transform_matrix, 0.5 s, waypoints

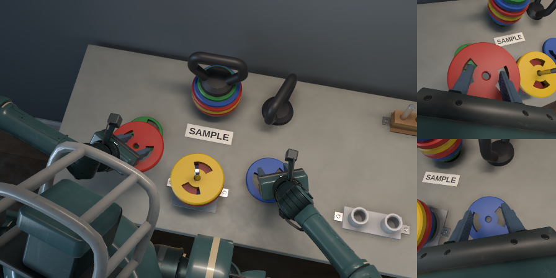R 399 -318 75, 60 23 -77, 37 -93 1, 56. L 372 27 139, 56 -29 -78, -47 -88 0, 49. Base. Camera -74 -231 1335, 38 7 -92, 19 -98 1
right matrix: 0.709 0.369 0.601 0.399 0.290 -0.929 0.229 -0.318 0.643 0.012 -0.766 0.075; gripper: 0.056
left matrix: 0.686 -0.467 0.558 0.372 -0.362 -0.884 -0.294 0.027 0.631 0.000 -0.776 0.139; gripper: 0.049
base: 0.000 0.000 0.000

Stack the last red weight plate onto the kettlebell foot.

right matrix: 0.709 0.369 0.601 0.398 0.290 -0.929 0.229 -0.318 0.643 0.012 -0.766 0.075
left matrix: 0.547 -0.709 0.445 0.337 -0.545 -0.705 -0.454 -0.128 0.636 0.006 -0.772 0.164; gripper: 0.039
